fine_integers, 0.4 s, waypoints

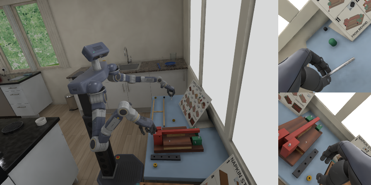R 414 -357 242, 1 1 -100, 98 18 1, 32, tips 15 23 124, 24 70 126, 6 70 126, -10 40 66, -21 39 60. L 609 473 51, 5 6 -100, -100 4 -4, 3, tips 15 -35 124, 24 -54 125, 7 -53 125, -10 -42 56, -22 -42 51. Base. Camera 529 -1106 887, -16 89 -43, 99 11 -13
41418,-35715,24152,20057,24176,161,3194,1479,2271,12422,2364,6958,12557,596,6970,12557,-970,4019,6617,-2146,3867,5996,60856,47287,5091,-21288,22112,145,308,1503,-3532,12392,2359,-5356,12528,652,-5324,12488,-992,-4190,5629,-2163,-4173,5133,0,0,0

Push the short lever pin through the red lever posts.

44174,-33390,20152,18816,26409,3027,1731,1509,2853,12420,2363,6013,12557,595,6112,12556,-971,4009,6582,-2109,3913,5964,59545,41099,8091,-21247,22251,261,0,1627,-4813,11971,2183,-4727,12268,565,-4719,12205,-1040,-4144,5678,-2096,-4088,5196,3,-43,0
